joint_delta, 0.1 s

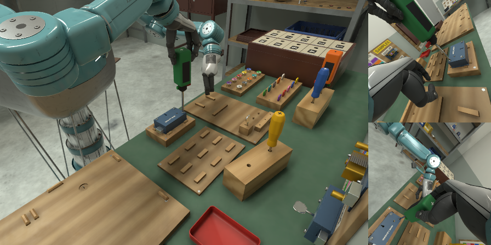R joints 81 18 -77 105 64 -68 23, 433 64 1059, 2 0 -100, 46 89 1, 34, tips 25 19 124, 21 70 125, 3 68 125. L joints 37 34 -35 87 82 -65 -54, 489 149 897, 5 -19 -98, -26 94 -20, 4, tips 17 -33 106, 18 -61 108, 7 -43 74. Torso joints 363. Base. Camera 646 -538 1317, -27 74 -61, 95 32 -3

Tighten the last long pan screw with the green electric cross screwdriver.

R499503508484546517422485t500536488i500477492m500491497 L499500500500500501499501i500500500m500500500 B500500500
